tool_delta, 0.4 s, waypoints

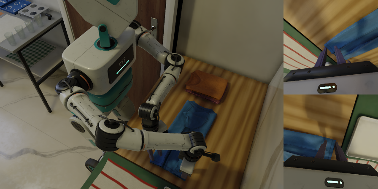R 186 972 378, 0 100 -1, -44 0 -90, 34. L 58 966 452, 15 96 -25, 86 0 51, 32. Base. Camera 1013, 0 77 64, 100 1 0

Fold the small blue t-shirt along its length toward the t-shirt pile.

R499499520500500504500 L502494523500500500500 B500500500
